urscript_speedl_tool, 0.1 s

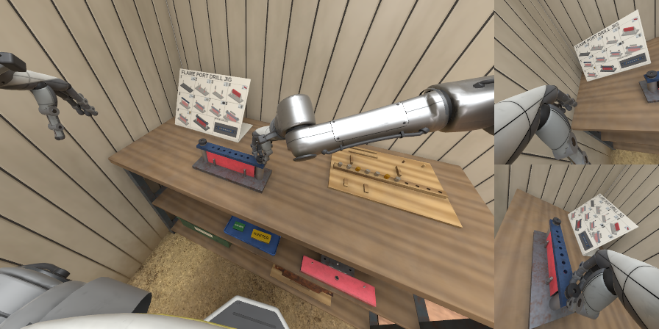R 50 388 438, 1 100 -2, -45 2 89, 22, tips 15 30 134, 26 69 136, 6 67 135, -11 44 64. L -458 227 400, 0 100 0, 12 0 -99, 104, tips 9 10 133, 25 -112 135, 6 -113 135, -11 -113 131. Base. Camera 511, 0 70 72, 100 0 0

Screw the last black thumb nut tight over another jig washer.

speedl(in_tool([0.000, 0.000, 0.000, 0.01, 0.03, 0.98]), a=5) # right
rq_move(239) # right
set_thumb([0.000, 0.000, 0.000]) # right
set_index([0.000, 0.000, 0.000]) # right
set_middle([0.000, 0.000, 0.000]) # right
set_ring([0.000, 0.003, -0.019]) # right
speedl(in_tool([0.000, 0.000, 0.000, 0.00, 0.00, 0.00]), a=5) # left
rq_move(0) # left
set_thumb([0.000, 0.000, 0.000]) # left
set_index([0.000, 0.000, 0.000]) # left
set_middle([0.000, 0.000, 0.000]) # left
set_ring([0.000, 0.000, 0.000]) # left
set_base([0.000, 0.000, 0.00])
